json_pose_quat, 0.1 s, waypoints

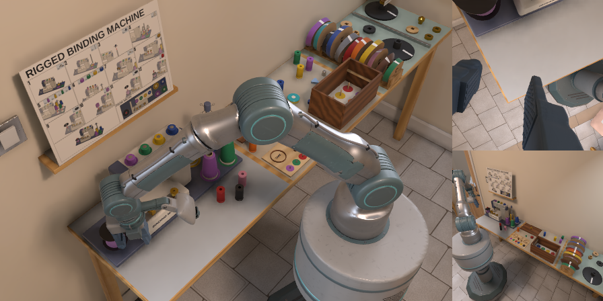R 276 533 211, 10 -18 -98, -40 -91 13, 50. Base. Camera -449 733 1341, 57 -36 -74, -53 -85 0
{"arm": {"position": [0.276, 0.533, 0.211], "rotation": [0.078, 0.974, -0.200, 0.068], "gripper": 0.050}, "base": [0.000, 0.000, 0.000]}

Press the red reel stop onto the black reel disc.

{"arm": {"position": [0.263, 0.528, 0.214], "rotation": [0.083, 0.974, -0.199, 0.064]}, "base": [0.001, 0.000, 0.000]}
